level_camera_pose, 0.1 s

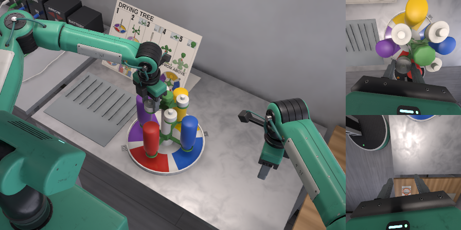R 277 810 487, 1 100 -1, 39 1 92, 60. L -41 905 771, 2 100 1, 70 -1 -71, 42. Base. Camera 1141, 3 78 63, 100 -4 0
R569702372501600499539501592060 L490726443502600501570499429042 B500500500

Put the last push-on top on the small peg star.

R569703372 L490727443502600501570499429058
